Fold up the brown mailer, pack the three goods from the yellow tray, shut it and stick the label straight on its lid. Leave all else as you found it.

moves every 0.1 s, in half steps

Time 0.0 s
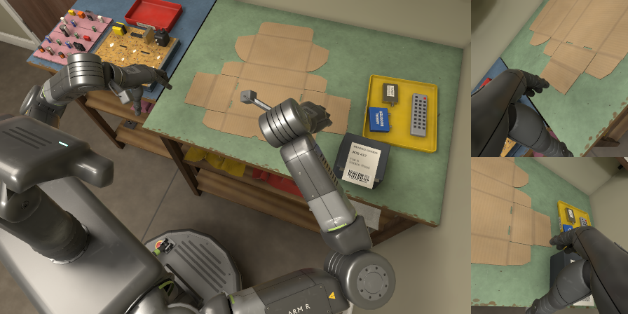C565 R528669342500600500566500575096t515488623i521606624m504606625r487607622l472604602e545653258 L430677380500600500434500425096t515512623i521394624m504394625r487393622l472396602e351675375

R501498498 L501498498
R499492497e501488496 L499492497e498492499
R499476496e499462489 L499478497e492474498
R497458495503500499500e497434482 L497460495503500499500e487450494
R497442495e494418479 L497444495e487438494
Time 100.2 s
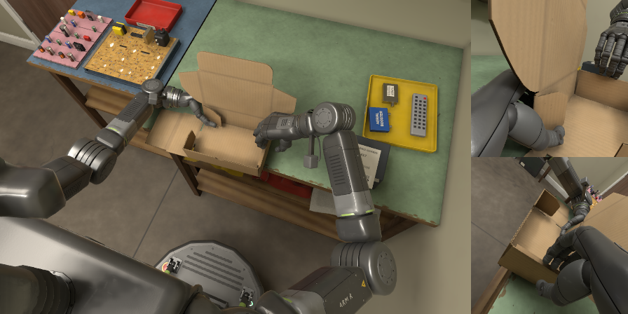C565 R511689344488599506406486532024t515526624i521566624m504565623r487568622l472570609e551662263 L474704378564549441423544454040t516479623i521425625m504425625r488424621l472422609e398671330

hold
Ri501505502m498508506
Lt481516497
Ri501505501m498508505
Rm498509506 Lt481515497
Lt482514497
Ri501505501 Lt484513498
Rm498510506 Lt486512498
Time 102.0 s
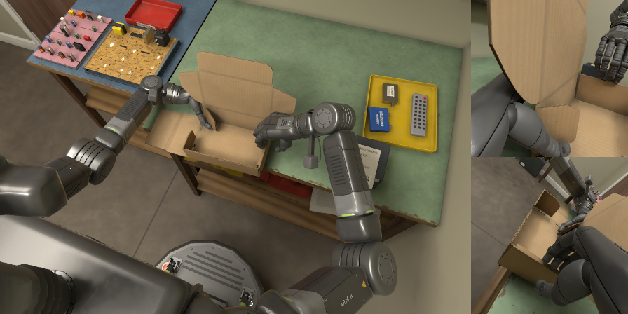C565 R511689344488599507406486532026t515526624i521568625m504565623r487568622l472570609e551662263 L474700378564550441423544454090t514505624i521401626m504400625r488399622l473403606e397672330

L464500508497476503500l499492496e438540457
L445504508496466505500t493517493m500496500l499494497
Rm498514507 L441504507497462503500t493510495i500498499
Ri500499500 L441502507497462503500t495506497
L441500507497462503500t495502498
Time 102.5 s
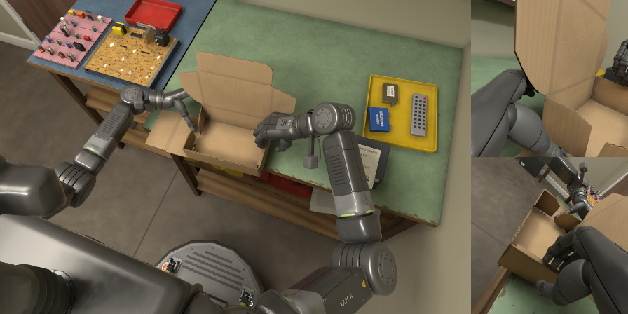C565 R511689344488599507406486532026t515526624i521567625m504566623r487568622l472570609e551662263 L463699380575552459436540434096t512521619i521398625m504394625r488393622l472396602e381681318

L441500507497464503500t497499500
L443496507497466503500t498497501
L458496506497474503500t501496502
Ri500499501 L480498504t504494503
Lt505495503
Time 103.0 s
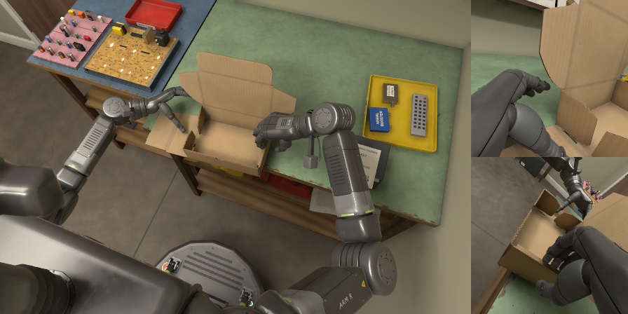C565 R511689344488599507406486532026t515526624i521567626m504565623r487568622l472570609e551662263 L454699381581553474450537422096t512516622i521398626m504394625r488393622l472396602e370684307

Lt504496502
Ri500499500 Lt502498501
R505536497 L491500503499496502500
R505514497 L451494501498486508500
R503490497 L408490498494476513500
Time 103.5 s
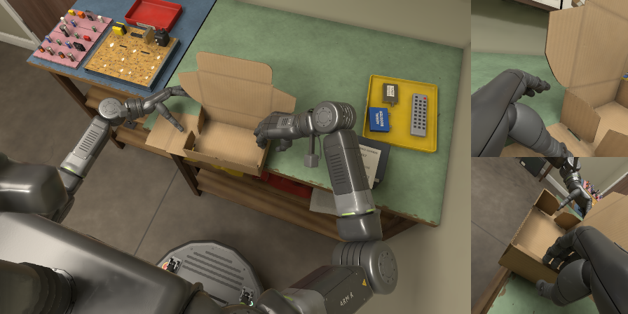C565 R512688344488599505406487532027t515526624i521567626m504568626r487568622l472570609e551662263 L448698382580555478453535419096t515513623i521398626m504394625r488393622l472396602e367684306

R501468498i500499499 L383488484493468515500
R486454504 L381490467493468517500
R447462517498504493500i500501499m501495498 L386490443493468517500
R407490529497506491500i500501500m501489495 L393492426491468516500
R390532537497508491500m501490496 L403498415491468514500
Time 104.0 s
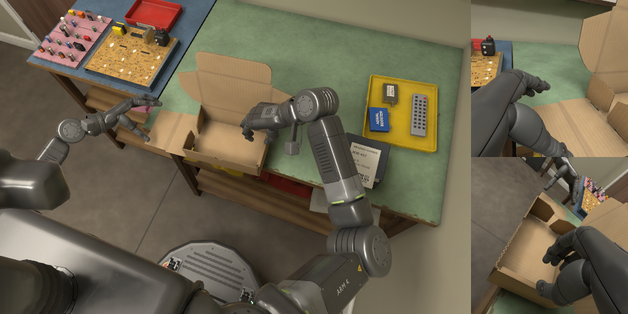C565 R501683347494600502407493535028t515526624i521567625m503571627r487568622l472570609e549660270 L421696372576565495473524407096t515512623i521398626m504394625r488393622l472396602e342678287

R403566534497508491500 L411510411493468515500
R433600525 L432532409493468517500
R460612515m500499499 L454560412493470517500
R486594506501500498500 L481592433494478511500
R497562501 L499606458496490505500
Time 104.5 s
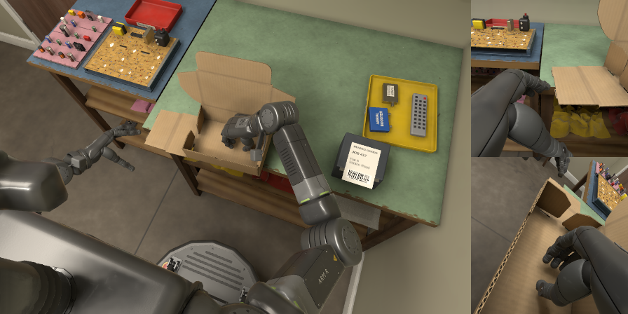C565 R488703352498600501407498538027t515526624i521567625m504567625r487568622l472570609e538667274 L408709354568573509493518402096t515513623i521398626m504394625r488393622l472396602e338674257

R501538503501500498500 L504580482
R500532500499500497500 L502538494
R500526500
Rt499502500
Rt499501500 L503500503
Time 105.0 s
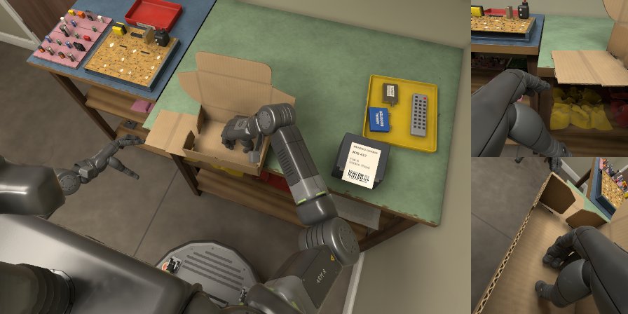C565 R488705352500600501407499538028t516524624i521567625m504567625r487568622l472570609e537667275 L408716352568573508493518402096t515513623i521398626m504394625r488393622l472396602e339674256

Rt500506500i500498500m500499500
Rt500510498i500496499m500498499
Rt500513497i500494498m501497499
R503526497t500512498i500494499
Ri500497500m500499500 Le479486512
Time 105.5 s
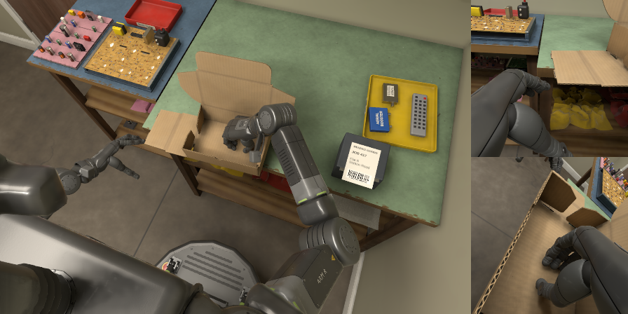C565 R489706352500600501407500538021t517527623i521561624m504565624r487568622l472570609e537667275 L409716352568573508493518402096t515513623i521398626m504394625r488393622l472396602e339674256

Rt499509499 Le458470527
Rt499508499i500501500 Le446460538
Rt499506499i500502500 Le452460539
Rt499505500i500503501m500501501 Le459464535
Rt499504500i500503501 Le467468532
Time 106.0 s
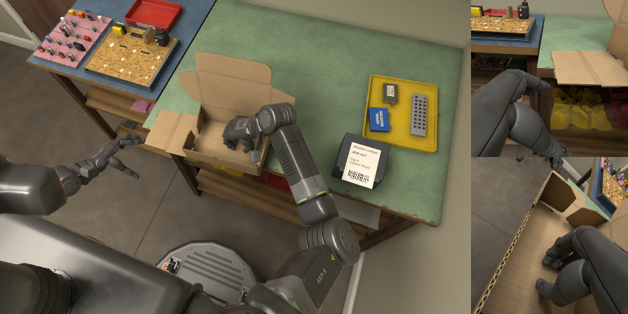C565 R489706352500600500407500538022t517527623i521562624m504565624r487568622l472570609e537667275 L409716352568573508493518402096t515513623i521398626m504394625r488393622l472396602e329667264

Rt499503500 Le474472530
Rt499503500 Le479476527
Rt499502500i500503500m500502500 L511498499e489488515
Rt499501500 L532494493500498500500e512514495
Rt499502500i500503501 L545484489
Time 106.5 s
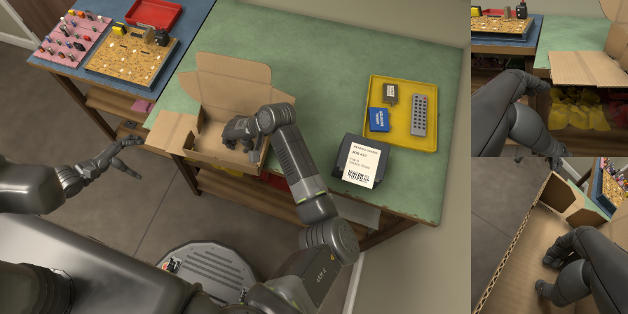C565 R488705353500600500407500538025t516525624i521564624m504566625r487568622l472570609e537667275 L412715351568573509493518402096t515513623i521398626m504394625r488393622l472396602e326663268

Rt499505500i500500501 L538468491502498501500
Rt499510499i500498500m500499500 L523452495504500501500
L514444494508500502500i501495498
Rt499509499 L519442493511500506500i501494498
Rt499507499i500501500 L529438494514498509500
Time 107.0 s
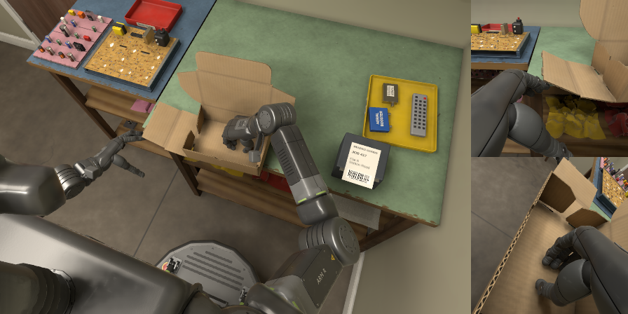C565 R489705352500600500407500538023t516526624i521563624m504565625r487568622l472570609e537667275 L417704349566574513494523403096t515513623i521396625m504394625r488393622l472396602e329667263

Rt499505499m500501500 L543438497517496514500i501494498
Rt499503500 L561438492522492522500
Ri500502501 L579446487524486529500
Rt499504500 L593458483524482531500
Ri500501500 L603470484521482532500e658574477
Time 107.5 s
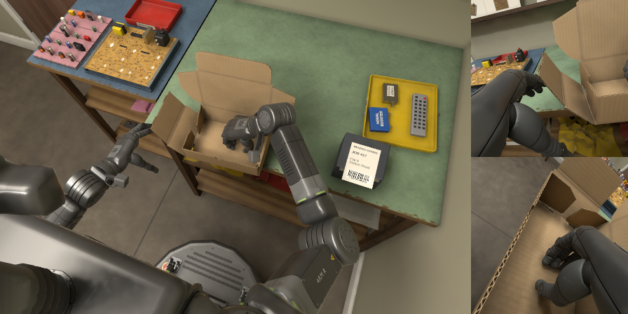C565 R488705352500600501407500538024t516526624i521563625m504566625r487568622l472570609e537667275 L432692346549581533497539408096t515512623i521391623m504394625r488393622l472396602e353683254

L611480487514482534500i500501500e641558513
L602486501509482530500i500502501e610544556
L579492529504488520500e572532592
Rt499505499 L553498552501494511500i501502501e534520611
L536500564498498506500e515510612
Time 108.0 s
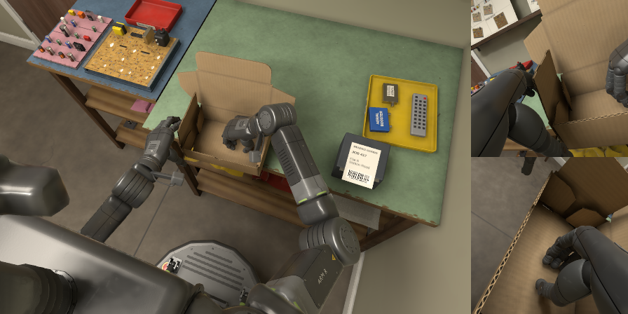C565 R489705352500600501407500538024t516526623i521564624m504566625r487568622l472570609e537667275 L451690351530586542500544410096t515512623i521393624m504394625r488393622l472396602e376693267

Ri500499500m500499500 L533500554499500508500e515502597
Rt499507499i500499500 L540498532501500517500e524498583
Rt499509499i500498500m500499500 L546498508503506524500e523494579
L543500497499520529500e511490577
Rt500507499 L533506496490538531500t501498501e489486574
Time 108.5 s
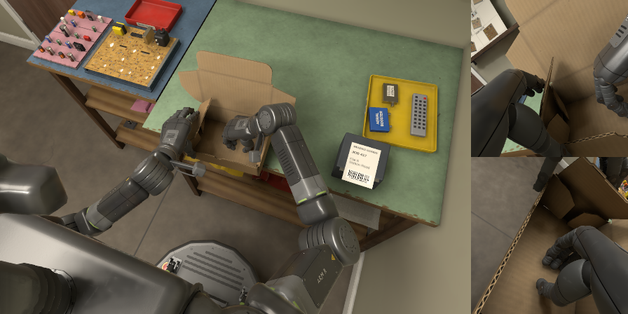C565 R489705352500600501407500538021t516528623i521563624m504565624r487568622l472570609e537667275 L459689356518589541487544411096t514514622i519393624m504394625r488393622l472396602e381693287

Rt500505499i500501500 L515514500482554530500t502498501i504502501e463476576
Rt500503500m500501500 L499516504478566529500t502498501e439466581
Rt500502500i500502500 L481512507478572522500i504503501e414452586
L468504507477576520500
Rt500503500 L462500509478580518500
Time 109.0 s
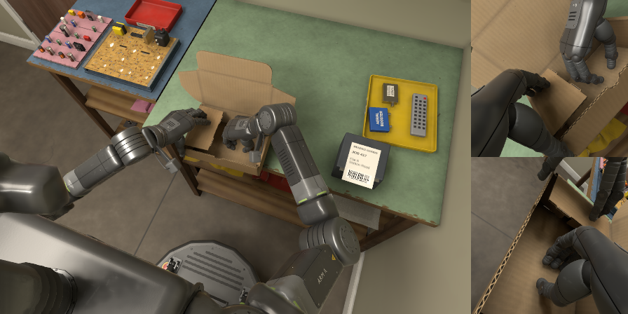C565 R489706352500600501407500538022t516528623i521564624m504566624r487568622l472570609e537668275 L457692355514597518434523428096t516512623i523395624m504391625r488393622l472396602e367684307

Rt500505500i500500501 L464498508482572517500t499500500
Rt500506499i500499500m500499500 L477500505489546509500t499501500i499500500m501504501
Li498499500m501505501
Rt500506499 Lm501506501
Rt500505499 Lm501506501
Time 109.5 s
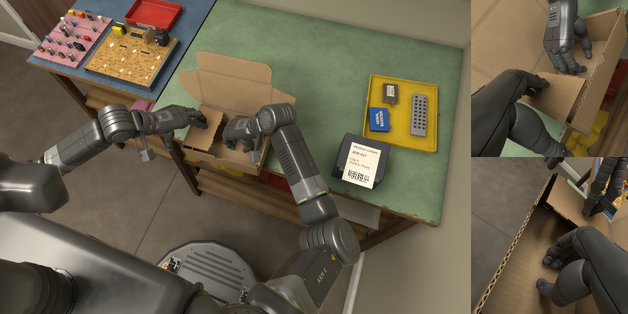C565 R489706353500600501407500538021t516528623i521563624m504565624r487568622l472570609e537668275 L453691356513599509416515448096t515512623i522394624m504391625r488393622l472396602e356674317

Rt500505500i500500501 L500504500i499500500m500507501
Rm500501500
hold
Ri500501500 Lm501506501
Rt499503500i500502500
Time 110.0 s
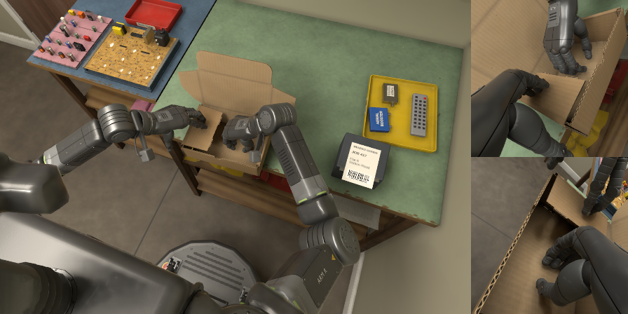C565 R489705353500600501407499538022t516528623i521563625m504566624r487568622l472570609e537668275 L452691355513599509416515448096t515512623i521394624m504394625r488393622l472396602e356674316

Rt499501500i500503500 L501504504497504503500t500491501i500504501m500507501r500504500l500503502
Rm500501501 L501506511496520507500t500485501i500510501m500511500r500510500l500507504
L499506516494534511500t500485501i500512501m500513501r500512500l500509504
Rt500503500i500501500 L500506519493542510500t500487500i500512500m501514501r500512500l501509504
Rt500505500i500499500m500499500 L504510522492550512500t500487500i500511500m501514501r500512500l500508503
